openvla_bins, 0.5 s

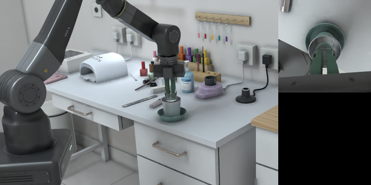R 117 7 1711, 8 94 33, 98 0 -21, 8. Camera 678, -8 -94 -33

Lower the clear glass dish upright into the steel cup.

131 166 141 128 128 128 28
